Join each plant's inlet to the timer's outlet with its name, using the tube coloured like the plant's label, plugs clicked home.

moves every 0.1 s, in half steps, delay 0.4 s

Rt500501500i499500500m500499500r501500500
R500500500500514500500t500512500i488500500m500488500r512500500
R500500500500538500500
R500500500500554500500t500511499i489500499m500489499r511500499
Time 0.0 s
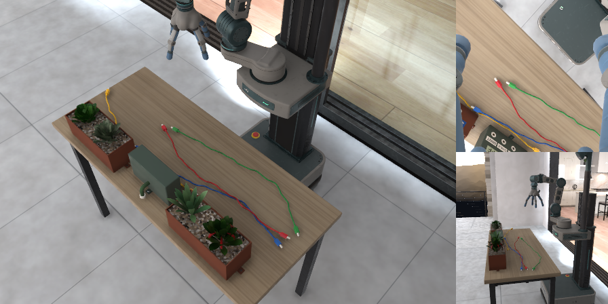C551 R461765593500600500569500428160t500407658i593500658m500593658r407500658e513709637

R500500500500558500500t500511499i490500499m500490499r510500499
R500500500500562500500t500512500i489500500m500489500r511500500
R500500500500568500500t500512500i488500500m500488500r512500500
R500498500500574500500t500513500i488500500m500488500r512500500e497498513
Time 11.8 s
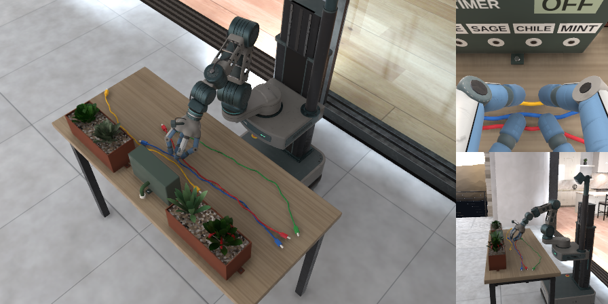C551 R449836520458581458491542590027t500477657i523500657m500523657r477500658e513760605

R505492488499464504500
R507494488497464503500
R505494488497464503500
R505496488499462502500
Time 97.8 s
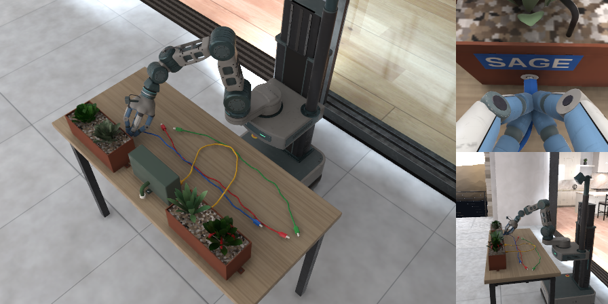C551 R401839551456577454487546588001t500492660i511500660m500512660r487500660e492760587

R507506504500500500500
R505502505t500512494i485500492m500486493r515500493
Ri483500491m500485492r516500492
R500500502t500513493i482500490m500484491r517500491
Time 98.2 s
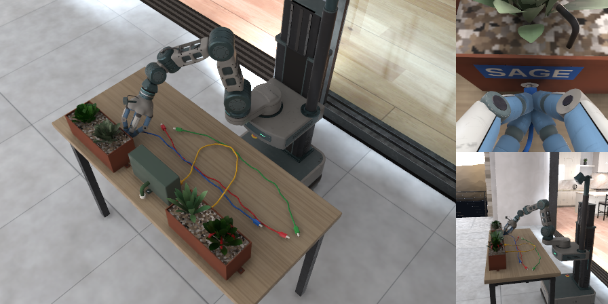C551 R399839549456577454487545588000t500492660i511500660m500510659r488500659e492760586

Rm500484491
R500500500499500502500r517500491
R504500501
R505500505
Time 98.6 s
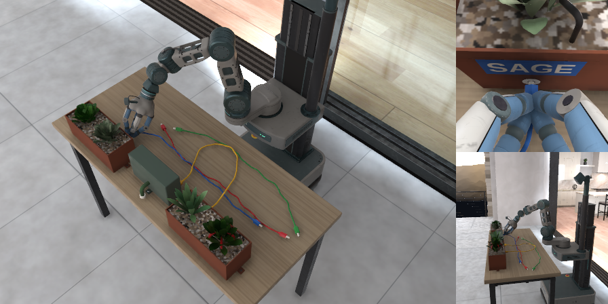C551 R400839550456576453486546588000t500492660i511500660m500509659r489500659e492760586

hold
R502500501
hold
R501500498500498500500
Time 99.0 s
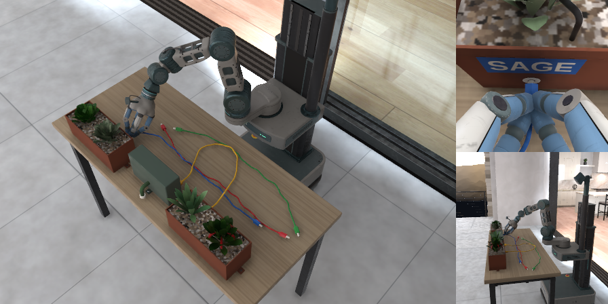C551 R401839550455576453486546588000t500492660i511500660m500509659r488500659e493760586

R500500498
hold
hold
Rt500503497i493500496m500495497r506500497
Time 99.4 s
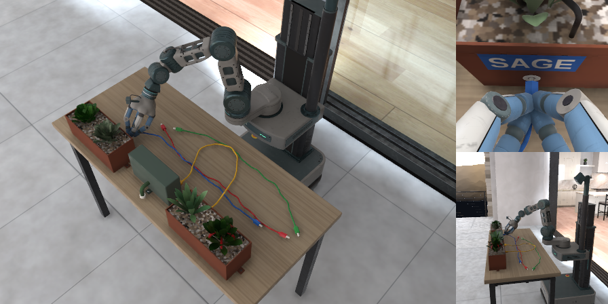C551 R401839550455576453485546587000t500492660i511500660m500509659r488500659e493760587

Rt500502498i495500497m500497498r504500498
Rt500503497i494500496m500495497r506500497
R498500499t500505497i491500496m500493496r508500496
R495500495t500506497i490500495m500492496r509500495
R492498492t500508497m500492496r509500495
R492498492t500511495i486500492m500488493r513500493
R492498492t500514494i482500490m500484491r517500491
R492498492
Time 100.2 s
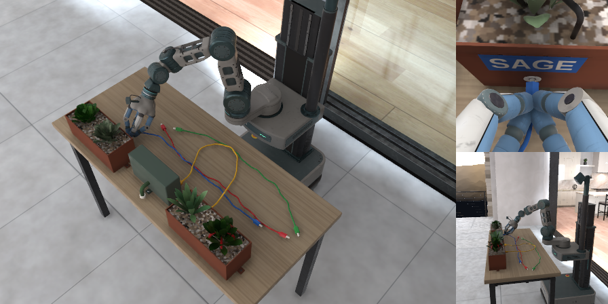C551 R401839550455576452485546587000t500491659i512500660m500510659r488500660e493760587

R491498488i481500491r518500491
R489498486t500510495i486500493m500488494r514500493
R488498482t500507496i490500495m500492496r509500495
R485500481i491500495
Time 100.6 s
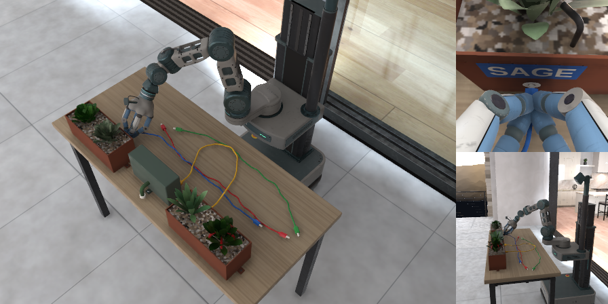C551 R399839549455576453486546588000t500492659i511500659m500510659r488500659e491760586

R483500479t500506496r510500495
R482500477i491500495
R482502477
R480502476t500509495i487500493m500487493r515500493
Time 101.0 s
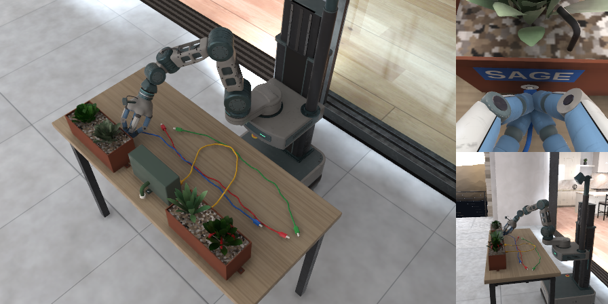C551 R398838548456577453486546588000t500492659i512500660m500511659r486500660e490760586

R477502473m500487494
R479504472t500509496r517500493
R497504497500500500500t500509496i486500494
hold
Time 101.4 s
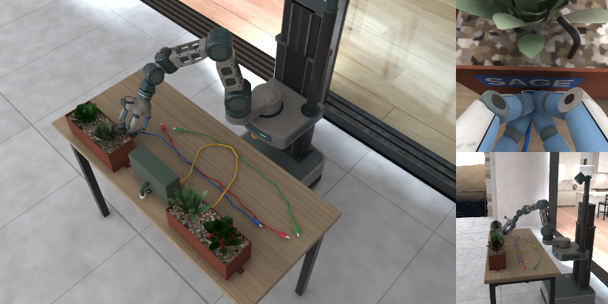C551 R397837548456577454486545588000t500492659i512500659m500511659r484500660e489761586

Rt500510495i485500493m500487493r519500492
Rt500511494i483500491m500485492r520500491
R495504495t500512494i482500490m500484491r521500490
Ri481500490m500483491r522500490
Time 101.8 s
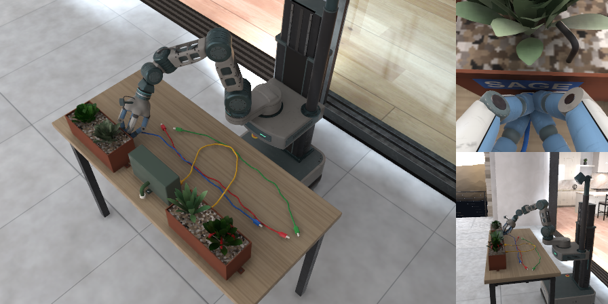C551 R397837548458578454486544589000t500493659i512500660m500510659r484500660e489761586

Rt500512494r522500489
hold
R500506500m500483490
R505506505
R506504507
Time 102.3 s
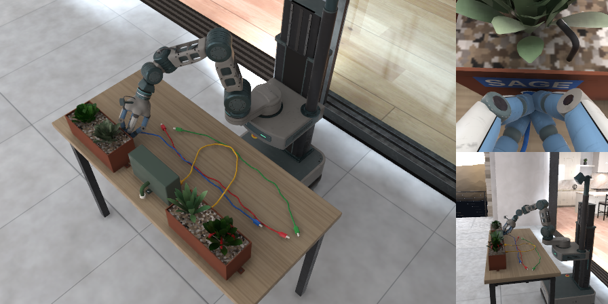C551 R397837548458578454486545588000t500493659i511500660m500510660r484500661e489761586

hold
hold
hold
hold
hold
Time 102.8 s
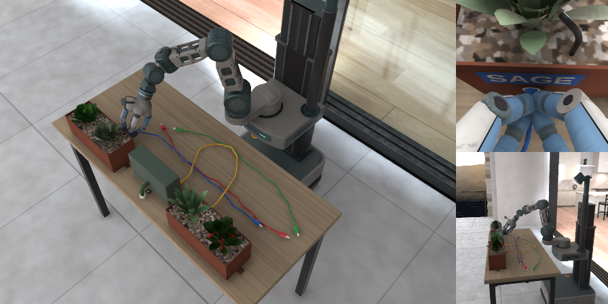C551 R398838548457578453486545588000t500493659i512500660m500509659r487500660e490760586

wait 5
R499502502
hold
hold
R499500502
hold
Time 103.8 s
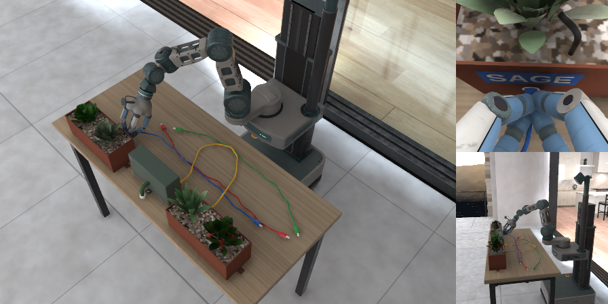C551 R398838548457577453486545588000t500493659i512500660m500509659r487500660e490760586

hold
hold
hold
hold
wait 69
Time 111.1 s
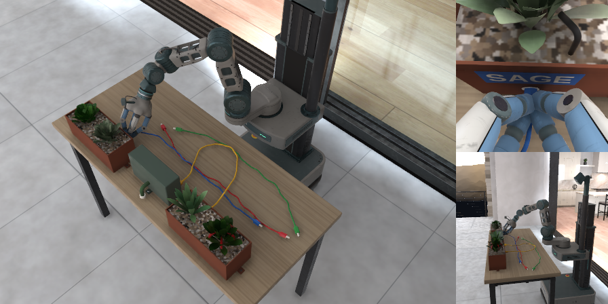C551 R398838548457577454486545588000t500493659i512500660m500509658r487500660e490760586

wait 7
Rt500509494i485500491m500488492r515500491
Rt500497498i496500495m500499496r504500495
Rt500487500i508500497m500511499r493500497
Rt500485499i512500498m500514499r490500498
Rt500487500m500512501r490500500
Ri506500500r494500500
hold
hold
hold
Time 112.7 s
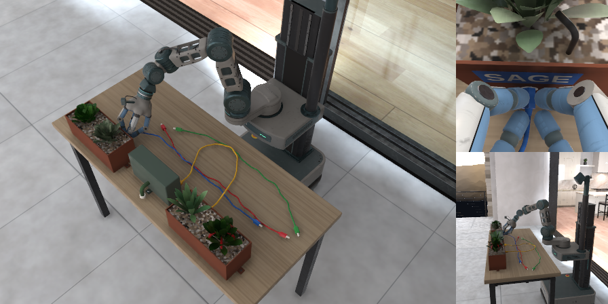C551 R398838549457577454486545588023t500479658i521500657m500521657r479500657e490760586

hold
R505490505
R513476511
R531464517500506500500
R553458522500516500500
R571466520498526500500
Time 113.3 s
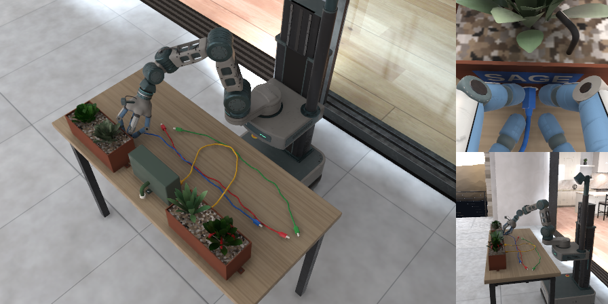C551 R398838548457578454486545588028t500476658i523500657m500523658r476500657e491760586

R575484513498532500500
R574498509500536502500
R576500509500538502500
R576500509500540502500
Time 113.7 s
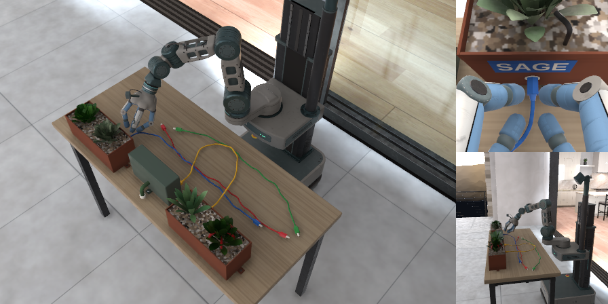C551 R407830553453577457493545589028t500476658i523500657m500523658r476500657e507758585

R574500509500540502500
R574502507500540502500
R574506507500538500500
R574510507500538500500e580504498
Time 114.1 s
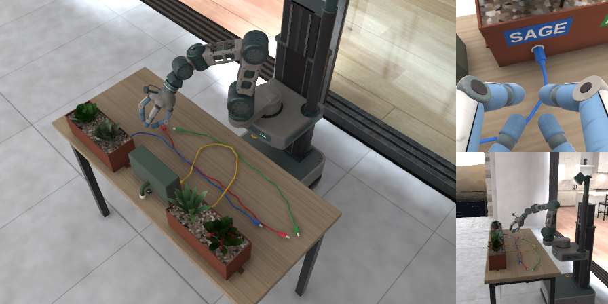C551 R422829555442575470516547587028t500476658i523500657m500523658r476500657e532761579

R574516509500540502500e567492496
R574522507502540501500e550484503
R572528508502538501500e532480507
R562528508502528501500e522482505
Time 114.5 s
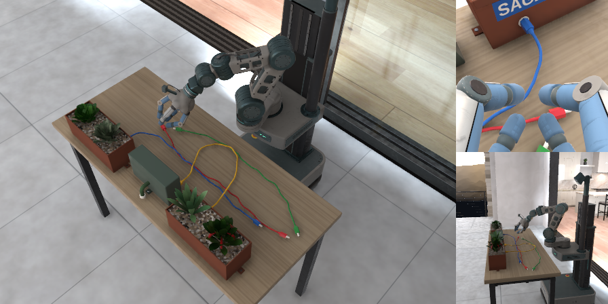C551 R438830557434574487539548579028t500476658i523500657m500523658r476500657e552764577

R549524507502516501500e519488504
R530518505e513494501
R513508501502502500500
R502502501
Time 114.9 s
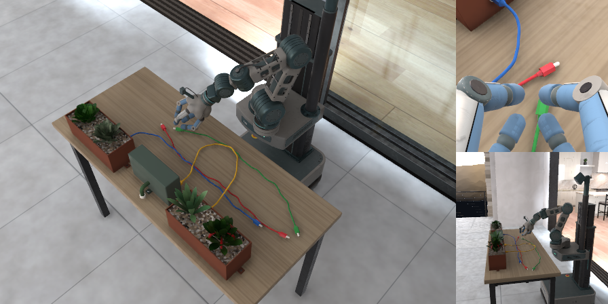C551 R453834559432573505558549565028t500476658i523500657m500523658r476500657e561761578

hold
hold
R494504499
R484512500
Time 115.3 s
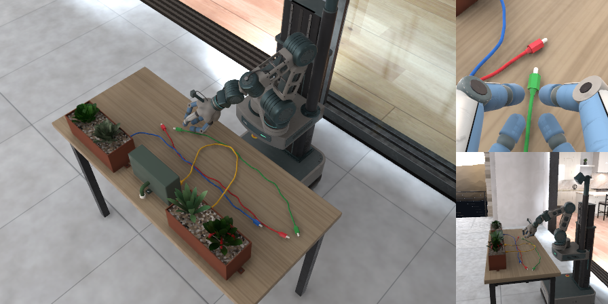C551 R459837561432573509561549563028t500476658i523500657m500523658r476500657e563760579

R474520502
R468530503e460490470
R474532502e463492472
R486530501t500502500i499500500m500499500e471496482
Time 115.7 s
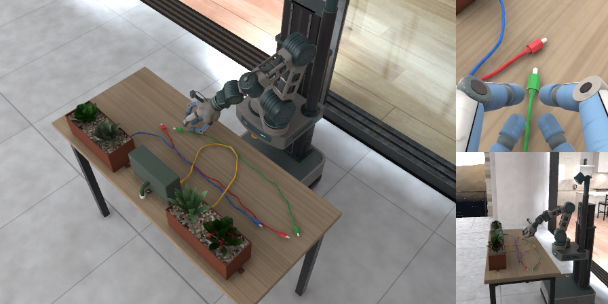C551 R457839560432573509561548563028t500476658i523500657m500523658r476500657e561760577

R492520502t500506500i495500500m500495500r504500500e483498490
R498512500
R500506500t500506499i495500500m500495500r504500500
R500506500t500506500i495500500m500495500r504500500
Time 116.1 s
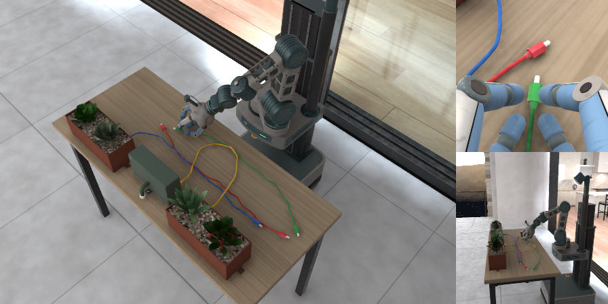C551 R452845561432573509561548563027t500476658i523500657m500523658r476500657e553758572

R500504500t500505500i495500500m500495500r504500500
Rt500505500i495500500m500495500r504500501
Rt500506500i495500500m500495500r503500501
Rt500505500i495500500m500494499r504500500
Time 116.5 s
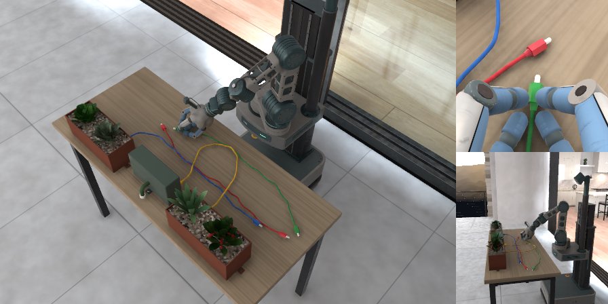C551 R452847561432573509561548563014t500484657i517500657m500517658r481500657e552758572

Rt500506500i495500500m500493499r506500500
Rt500507499i494500499m500492498
R498498500t500508499i493500499m500491498r501500499
R498494500i492500498m500490498
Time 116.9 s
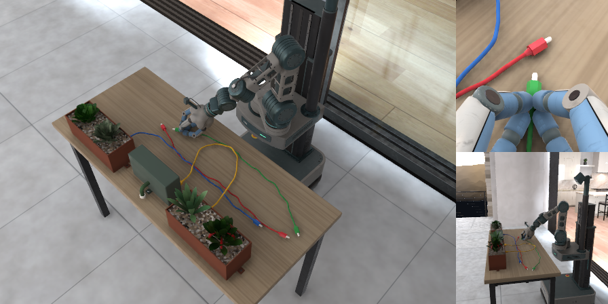C551 R452847561432573509561548563005t500490658i513500658m500514659r484500658e552758572

R500484500i491500498m500495497
R500474500t500507497i492500497m500493497r505500498
R500464500t500510495i488500494m500488494r510500496
R500458500t500513493i484500491m500483492r515500494
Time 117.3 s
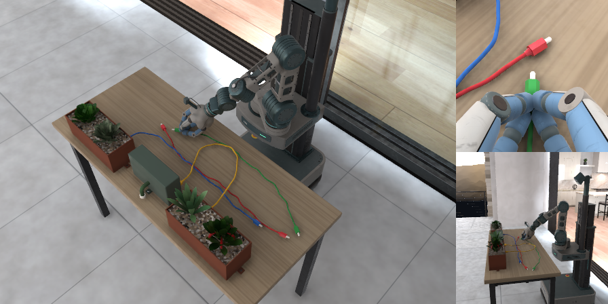C551 R451846561432573509561548563001t500492660i512500660m500512660r484500659e552758572

R500466500i484500491
R498484500t500511494i486500493m500486493r511500495
Rr511500495
hold
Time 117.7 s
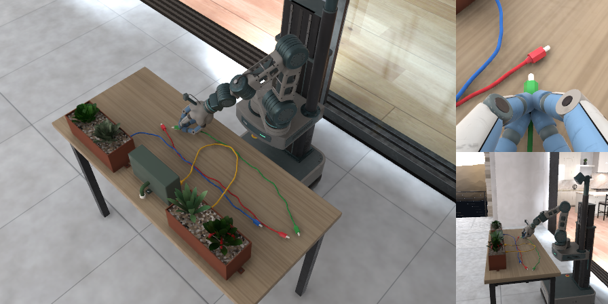C551 R452839561432573509561548563000t500493660i511500660m500511660r485500659e556759574

hold
hold
hold
hold
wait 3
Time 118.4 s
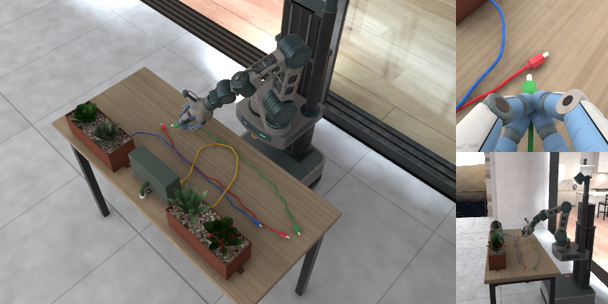C551 R452837561432573509561548563000t500493660i512500660m500511660r485500659e557759574

R485492508500498500500
R466484514500494500500
R444480524500484500500
R427476532500472502500
R417476538499464502500
R413480539499462504500
R411486540499462504500
